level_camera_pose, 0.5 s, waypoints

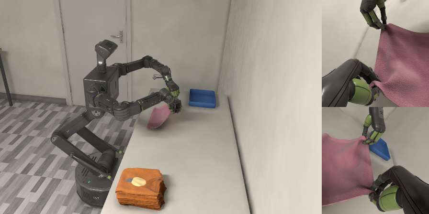R 121 898 1620, 17 98 7, 46 -14 88, 0, tips 18 43 123, 22 58 126, 5 56 124, -12 52 122, -28 54 109. L 122 916 1854, 13 99 -3, -51 9 85, 0, tips 14 -43 122, 21 -58 125, 4 -58 126, -12 -52 122, -28 -53 109. Base. Camera 1827, 2 47 88, 100 -4 0
R530724655517598507546486588000t500500500i500500500m500500500r500500500l500500500 L530729714513599497449509585000t500500500i500500500m500500500r500500500l500500500 B500500500

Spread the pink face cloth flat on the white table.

R536730654518598505545487588000t499513495i499488496m499497499r500501500 L536733713513599497453509588000t503487495i499511496m500506497
